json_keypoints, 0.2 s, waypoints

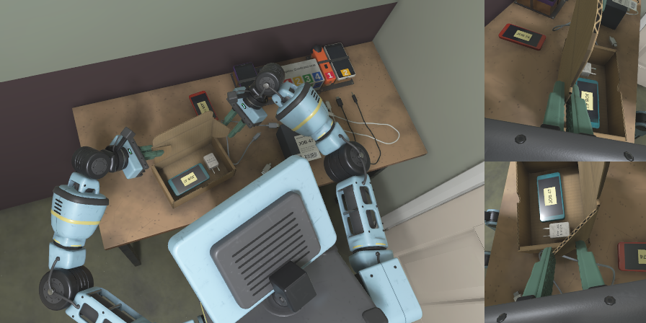R 628 -58 149, -18 54 -82, 95 31 0, 27. L 615 158 156, 16 -80 -57, -98 -20 1, 5. Base. Camera 153 213 1302, 30 -22 -93, -32 -94 12
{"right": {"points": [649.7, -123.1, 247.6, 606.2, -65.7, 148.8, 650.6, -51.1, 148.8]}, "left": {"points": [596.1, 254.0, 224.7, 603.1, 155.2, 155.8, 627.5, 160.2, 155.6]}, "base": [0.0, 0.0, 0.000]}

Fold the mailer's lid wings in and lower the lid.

{"right": {"points": [633.7, -106.7, 247.4, 588.5, -50.2, 148.9, 632.2, -34.8, 148.6]}, "left": {"points": [582.9, 252.2, 222.8, 600.5, 155.7, 153.0, 620.2, 160.4, 154.4]}, "base": [0.1, 0.2, 0.001]}
